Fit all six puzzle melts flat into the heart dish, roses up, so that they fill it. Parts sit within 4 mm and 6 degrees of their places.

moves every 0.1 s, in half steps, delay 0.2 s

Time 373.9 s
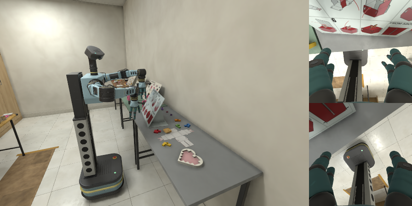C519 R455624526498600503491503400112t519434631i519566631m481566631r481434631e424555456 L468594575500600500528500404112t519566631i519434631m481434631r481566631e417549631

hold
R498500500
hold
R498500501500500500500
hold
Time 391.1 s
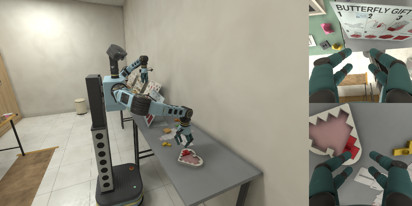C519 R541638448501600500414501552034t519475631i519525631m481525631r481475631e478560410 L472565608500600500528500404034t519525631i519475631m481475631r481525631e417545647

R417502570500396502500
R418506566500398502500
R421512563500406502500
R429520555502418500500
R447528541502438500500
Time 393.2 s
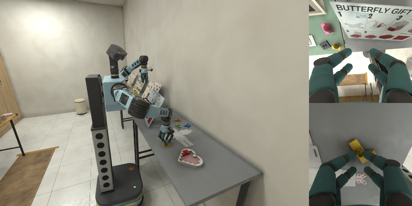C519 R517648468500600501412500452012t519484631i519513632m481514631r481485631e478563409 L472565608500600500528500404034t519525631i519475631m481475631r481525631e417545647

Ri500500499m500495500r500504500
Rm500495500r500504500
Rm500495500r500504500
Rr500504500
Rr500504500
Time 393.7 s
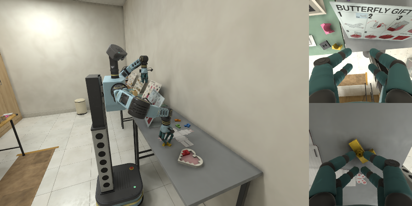C519 R517648468500600501412500452014t519483631i519513631m481507631r481490631e478563409 L472565608500600500528500404034t519525631i519475631m481475631r481525631e417545647

Rt500503499i500494498m500495498r500504498
Rt500508497i500486494m500488493r500511494
Rt500513495i500480490m500481489r500518490
Rt500514494i500480490m500480488r500519489
Rm500481489r500518490
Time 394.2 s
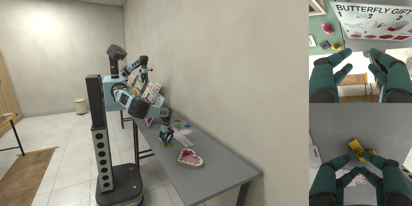C519 R517648468500600501412500452010t519484630i519510630m481504630r481493630e478563409 L472565608500600500528500404034t519525631i519475631m481475631r481525631e417545647

R500488500500506500500t500513495
R502470499500514500500
R515452491500534500500
R534444479500560500500
R552450465500584500500
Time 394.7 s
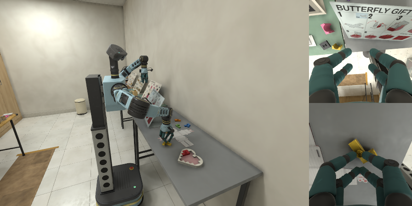C519 R518645467500600501409500459009t519485630i519510630m481504630r481493630e477562409 L472565608500600500528500404034t519525631i519475631m481475631r481525631e417545647

R564462456500600500500
R570474449500606500500
R571484447500610500500
R569490445500610500500e518490511 Le500500500
R567494444500612500500
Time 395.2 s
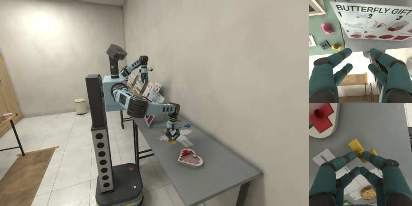C519 R531637459500600501403500525009t519485630i519510630m481504630r481493630e476561408 L472565608500600500528500404034t519525631i519475631m481475631r481525631e417545647

R566496440499612498500
R565498438499612498500
R563500435499610498500
R562502433500610500500
R560504432500604500500
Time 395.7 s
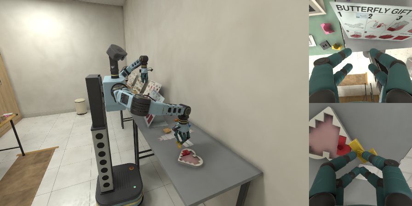C519 R546637445500600500457500590009t519485630i519510630m481504630r481493630e480560411 L472565608500600500528500404034t519525631i519475631m481475631r481525631e417545647

R558506432498596500500
R547510442499578498500
R535518457499556498500
R519518474499534498500e519502513
R509512488e512500509
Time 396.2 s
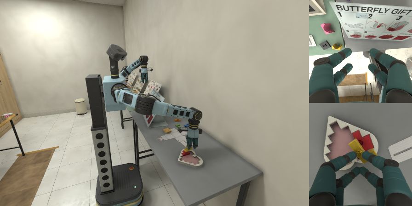C519 R556639434500600500512500599009t519485630i519510630m481504630r481493630e485561415 L472565608500600500528500404034t519525631i519475631m481475631r481525631e417545647

Re507498504
hold
R498498501
hold
R498500501500502500500
R498500501496504501500
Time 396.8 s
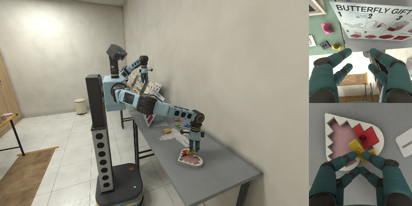C519 R558641432500600499519501598009t519485630i519510630m481504630r481493630e487561416 L472565608500600500528500404034t519525631i519475631m481475631r481525631e416545647

R498502501492506500500
R498506501492506500500
R498510501
R498512501
R498514501
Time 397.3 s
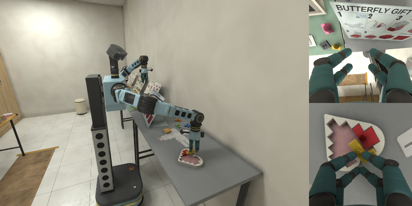C519 R558642432500600495522505597009t519485630i519510630m481504630r481493630e488561417 L472565608500600500528500404034t519525631i519475631m481475631r481525631e416545647

R498514500
R498514500
R498514501502498500500
R498514501506498499500
R496512501510500500500
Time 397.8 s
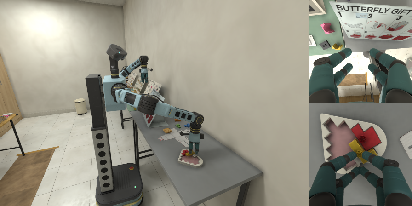C519 R558645432500600495522505597009t519485630i519510630m481504630r481493630e488562418 L472565608500600500528500404034t519525631i519475631m481475631r481525631e416545647

hold
R498502500
R498500500502500499500
Rt500508497i500487494m500487493r500512494
R498498501t500506498i500490496m500490495r500509496
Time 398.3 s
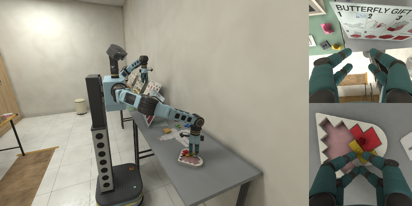C519 R558647432500600500522500598009t519485630i519510630m481504630r481493630e488563417 L472565608500600500528500404034t519525631i519475631m481475631r481525631e416545647

Ri500491496
Rt500503499i500495498m500495498r500504498
R498500501t500501500i500500499m500501500r500501500
Rt500498500i500502500m500502500r500498500
Rt500496500i500504500m500504500r500496500
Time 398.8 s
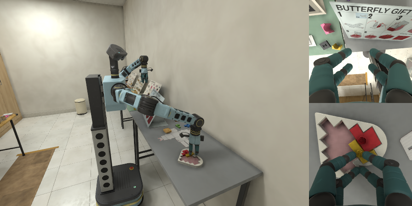C519 R558647432500600500522500598011t519484630i519512631m481505631r481492630e488563417 L472565608500600500528500404034t519525631i519475631m481475631r481525631e416545647

Rt500488500i500512500m500517500r500485500
R498496500i500512500m500518500r500485500
R498480501t500495500i500509500
R498456501t500501500r500494500
R500418510500498500500
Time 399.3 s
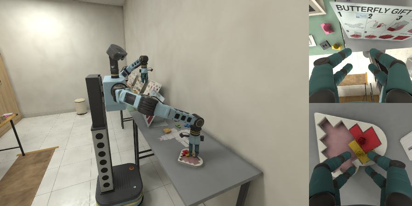C519 R558646433500600500522500598034t519473631i519524631m481522631r481478631e488563417 L472565608500600500528500404034t519525631i519475631m481475631r481525631e416545647

R502382519500496500500
R505356532500494500500m500501500e493462496
R505344540500492500500e503454505
R504346542500492502500e506458510
R504354542500492502500e511462515
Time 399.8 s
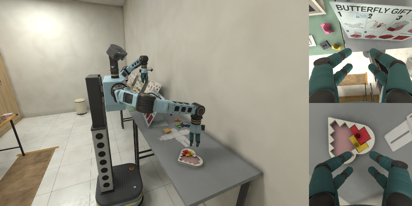C519 R559621438501600500518500598033t519475631i519525631m481525631r481476631e485557415 L472565608500600500528500404034t519525631i519475631m481475631r481525631e417545647

R504376536500494502500e512468517
R502404527e512470517
R500438516500498500500
R500466510
hold
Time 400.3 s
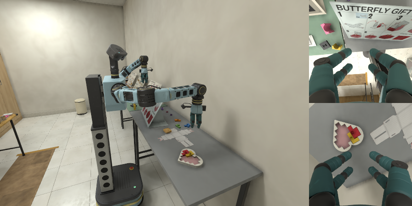C519 R560600443500600500515500599033t519475631i519525631m481525631r481476631e487550418 L472565608500600500528500404034t519525631i519475631m481475631r481525631e417545647

hold
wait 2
R496496499 L498496501
R496488499e503490503 L498488501e502490500
R498476500e503476503 L498476500e502478500
R498464500e503462503 L496464499e502464500
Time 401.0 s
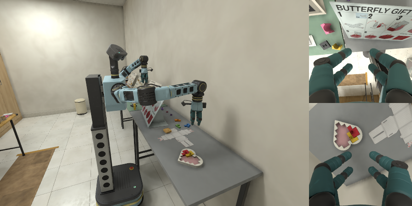C519 R560598444500600500515500599033t519475631i519525631m481525631r481476631e487549418 L472564608500600500528500404034t519525631i519475631m481475631r481525631e417545647

R498452501e503450503 L496452499e502452500
R496440501e503444503 L496440499e502444499
R498434501e503444505 L498436500e505442497
R498440500e503450505 L498442501e505448497
R498450500e503454503 L498452501e504456499
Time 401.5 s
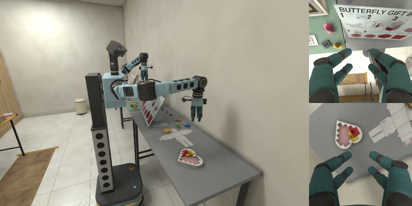C519 R560588444500600500515500599033t519475631i519525631m481525631r481476631e487540418 L472554608500600500528500404034t519525631i519475631m481475631r481525631e417535647

R498452500e503454503 L498454501e502454500
R498448501e503450503 L498450500e502450500
R498448501e503448503 L498448500e502448500
R496446501e503446503 L496446499e502446500
R496448499e503446503 L496448501e502448500
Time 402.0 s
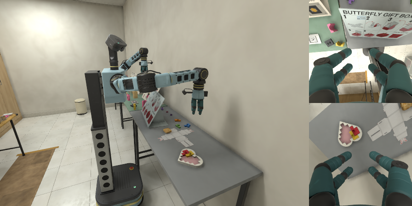C519 R560578444500600500515500599033t519475631i519525631m481525631r481476631e488530418 L472544608500600500528500404034t519525631i519475631m481475631r481525631e417525647

R496444499e503446503 L496446501e502446500
R498444500e503444503 L498444501e502444500
R498442501e503442503 L498442500e502442500
R498440501e503442503 L498440500e502440499
R496444501e503444503 L498446500e502446500
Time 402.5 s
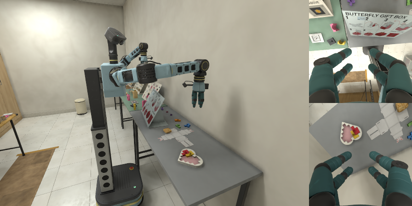C519 R560567444500600500515500599033t519475631i519525631m481525631r481476631e487518418 L472534608500600500528500404034t519525631i519475631m481475631r481525631e417514647

R496444499e503446503 L498446501e502446500
R496446499e503444503 L496446501e502446500
R498442500e503444503 L496442501e502442500
R498440501e503442503 L496440499e502442500
R498442501e503442503 L498444500e502442500
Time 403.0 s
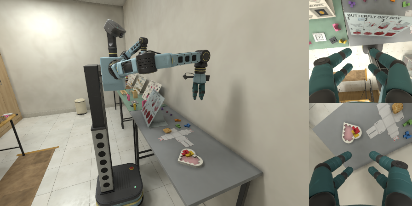C519 R560556444500600500515500599033t519475631i519525631m481525631r481476631e487507418 L472522608500600500528500404034t519525631i519475631m481475631r481525631e417503647

R496452499e501442502 L498454500e498446501
R496466499e501456502 L498466501e498458501
R498478500 L496480501
hold
hold
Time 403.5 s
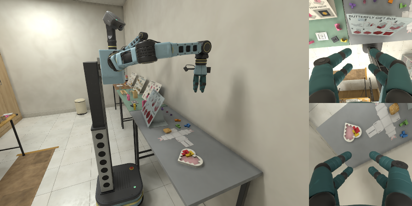C519 R560546444500600500515500599033t519475631i519525631m481525631r481476631e487497418 L472512608500600500528500404034t519525631i519475631m481475631r481525631e416493647

hold
R496498501
B501501495
B505504484
L498498500 B510508468
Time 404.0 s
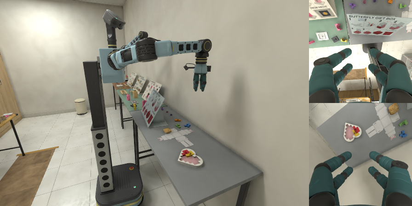C519 R560546444500600500515500599033t519475631i519525631m481525631r481476631e487497418 L472512608500600500527500404034t519525631i519475631m481475631r481525631e417493647

B515512453
B518515441
B521516432
B523517426
B524518424
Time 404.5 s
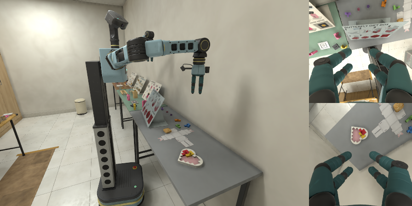C519 R551546426500600500532500595033t519475631i519525631m481525631r481476631e475497414 L493512603500600500510500401034t519525631i519475631m481475631r481525631e445493652

B524518425
B522517430
B519515438
B516512449
B512509462
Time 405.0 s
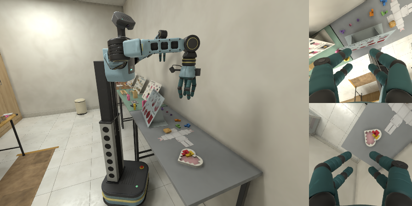C519 R532546404500600500555500583033t519475631i519525631m481525631r481476631e454497411 L521512590500600500485500401034t519525631i519475631m481475631r481525631e487493649

B507505478
hold
hold
hold
hold
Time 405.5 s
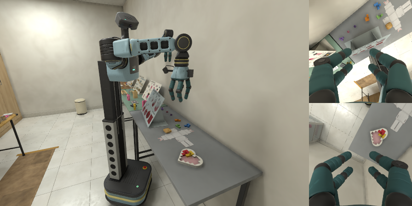C519 R525546399500600500561500579033t519475631i519525631m481525631r481476631e449497411 L528512585500600500478500403034t519525631i519475631m481475631r481525631e499493646

hold
hold
hold
hold
hold
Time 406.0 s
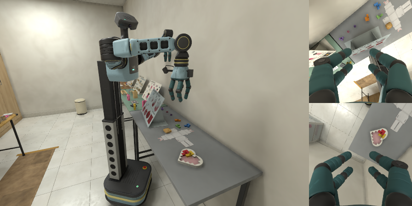C519 R525546399500600500561500579033t519475631i519525631m481525631r481476631e449497411 L528512585500600500478500403034t519525631i519475631m481475631r481525631e499493646

L493522513
L492550525500502500500
L492588543500504500500
L488616557
L486636567500506500500
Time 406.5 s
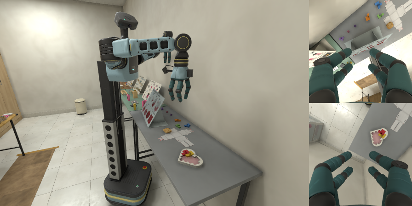C519 R525546398500600500561500579033t519475631i519525631m481525631r481476631e449497411 L527521588500600500476500403034t519525631i519475631m481475631r481525631e495496649

R497498503 L483644570500506500500
L481648571500508500500
L481648569500508498500
L481646569500508498500e402532521
L483646570500510498500e412524514
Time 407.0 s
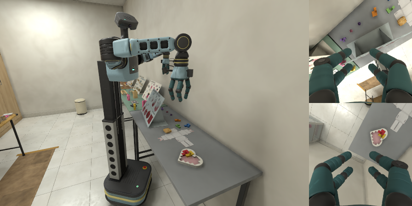C519 R525546399500600500561500579033t519475631i519525631m481525631r481476631e449497411 L524548601499600500472499404034t519525631i519475631m481475631r481525631e476508659

L483646570500510498500e426516507
L485648570500510498500e439508504
L483648570500508498500e456500502
L483648570500508498500e473500500
L482648572500508498500e494498499
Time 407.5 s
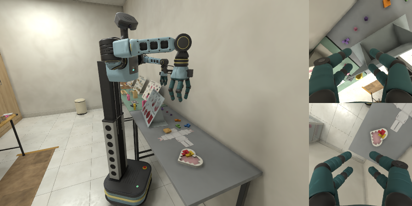C519 R525546399500600500561500579033t519475631i519525631m481525631r481476631e449497411 L521579615500600500466499406034t519525631i519475631m481475631r481525631e461511661

L484648572500508498500e513498499
L485648570500506498500e532502497
L485648570500506498500e554502497
L485648570e572506493
L485648568502504499500e590516487
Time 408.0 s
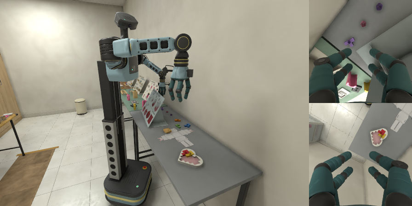C519 R525546399500600500561500579033t519475631i519525631m481525631r481476631e449497411 L518610629500600499461499408034t519525631i519475631m481475631r481525631e463511660

L487642561
L490630551
L493604535500500498500
L497578522e549538477
L500544510
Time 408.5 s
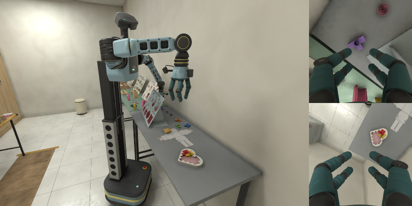C519 R525546399500600500561500579033t519475631i519525631m481525631r481476631e449497411 L515638641499600500460500408034t519525631i519475631m481475631r481525631e481516657

L499522504
hold
hold
hold
hold
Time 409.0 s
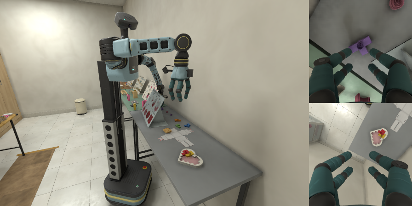C519 R525546399500600500561500579033t519475631i519525631m481525631r481476631e449497411 L516644643500600500460500408034t519525631i519475631m481475631r481525631e485520655

L498498500
L498500500t500495500i500506500m500506500r500495500
L500512500
L504526501t500495500r500494500
L504528501t500495500i500506500m500506500r500494500
L502522500t500495500i500506500m500506500r500495500
L500512500t500495500i500506500m500506500r500495500
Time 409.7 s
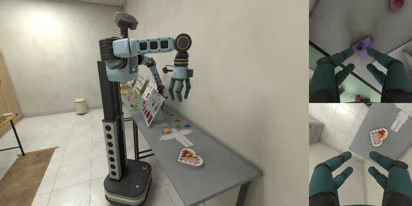C519 R525546399500600500561500579033t519475631i519525631m481525631r481476631e449497411 L516646643500600500460500408023t519520631i519480631m481480631r481520631e487522653

Lt500495500i500506500m500506500r500495500
Lt500495500i500506500m500506500r500495500
Lt500499500i500501500m500506500r500495500
L498500501t500500499m500506500r500495500
Lm500506500r500495500
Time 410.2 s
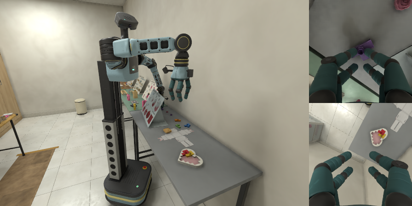C519 R525546399500600500561500579033t519475631i519525631m481525631r481476631e449497411 L516648643500600500460500408012t519514632i519486632m481489631r481513631e488523653

Li500501499r500494500
Li500504498m500502499r500498499
Lt500493498i500511496m500509496r500492496
Lt500488495i500518492m500516490r500485491
Lt500485494i500522490m500520488r500480489
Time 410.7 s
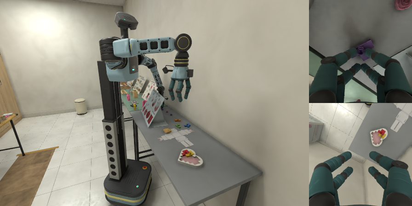C519 R525546399500600500561500579033t519475631i519525631m481525631r481476631e449497411 L516649643500600500460500408013t519515631i519486631m481494632r481508631e488523653

hold
Lr500482490
hold
hold
L499478498
L501456488
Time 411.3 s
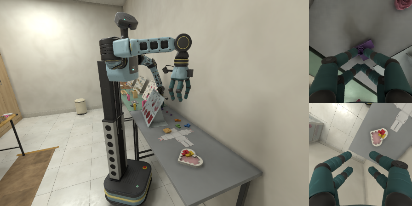C519 R525546399500600500561500579033t519475631i519525631m481525631r481476631e449497411 L516649643500600500460500408009t519513630i519488631m481496630r481506630e488523653

L511438462
L522438427
L535450391
L542468368500496500500
L548482355500494500500
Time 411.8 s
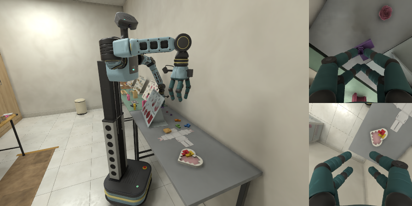C519 R525546399500600500561500579033t519475631i519525631m481525631r481476631e449497411 L519639633500600500460500408009t519513630i519488631m481496630r481506630e485519655

L549492351498490500500e576534451
L549496349498488500500
L546498353498488500500
L542496360498488500500
L539498376500490500500
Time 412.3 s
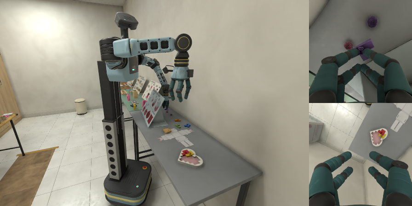C519 R525546399500600500561500579033t519475631i519525631m481525631r481476631e449497411 L530637603500600500466500406009t519513630i519488631m481496630r481506630e499525645

L530498400
L521498429500496500500
L510498457
hold
hold
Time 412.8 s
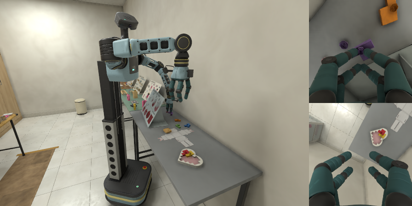C519 R525546398500600500561500579033t519475631i519525631m481525631r481476631e449497411 L537636583500600500471500404009t519513630i519488631m481496630r481506630e509531634

hold
hold
hold
B501498500
B505492500
B510484500
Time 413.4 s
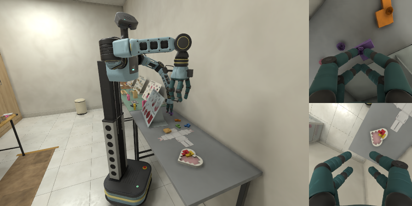C519 R525546399500600500561500579033t519475631i519525631m481525631r481476631e449497411 L537636582500600500471500404009t519513630i519488631m481496630r481506630e509531633

B516475500
L502498492 B521466500
B526458500
B530452500
B533448500
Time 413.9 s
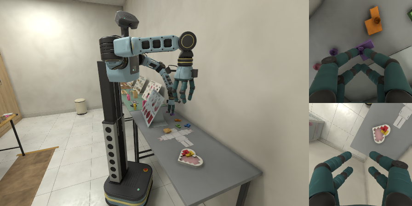C519 R529545387500600500561500579033t519475631i519525631m481525631r481476631e455497396 L541636570500600500471500404009t519513630i519488631m481496630r481506630e515531618

B535444499
B537441499
B538439500
B538439500
B537440500
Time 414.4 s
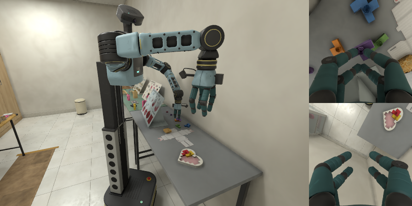C519 R540546354500600500561500579033t519475631i519525631m481525631r481476631e466497363 L552636538500600500470500404009t519513630i519488631m481496630r481506630e526531585

B535443500
B533447500
B530452499
B526459499
B521466500
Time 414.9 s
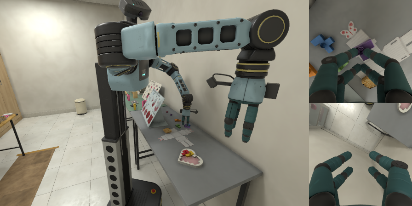C519 R551546320500600500561500579033t519475631i519525631m481525631r481476631e476497331 L563636504500600500470500404009t519513630i519488631m481496630r481506630e537531553

B516474500
B511482500
B506491500
hold
hold
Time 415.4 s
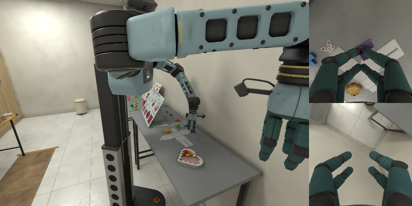C519 R557546304500600500561500579033t519475631i519525631m481525631r481476631e480497317 L569636488500600500470500404009t519513630i519488631m481496630r481506630e541531540

hold
hold
hold
hold
hold
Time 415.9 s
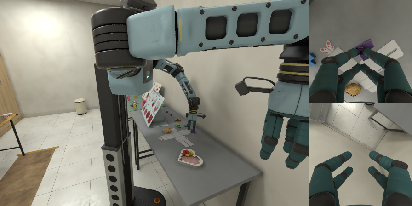C519 R557545305500600500561500579033t519475631i519525631m481525631r481476631e481497317 L569636489500600500470500404009t519513630i519488631m481496630r481506630e541531540

hold
hold
L491500477
L482500446500498500500
L470500404500496500500
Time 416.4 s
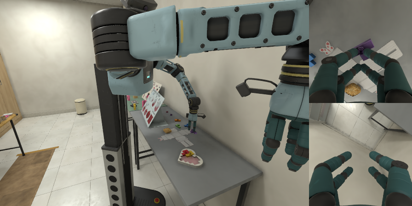C519 R557546305500600500561500579033t519475631i519525631m481525631r481476631e481497317 L569636488500600500470500404009t519513630i519488631m481496630r481506630e542531539

L461500373500492500500
L456500351500490500500
L452500342500490500500
L451500340498490500500
L451500340499488498500e519538373
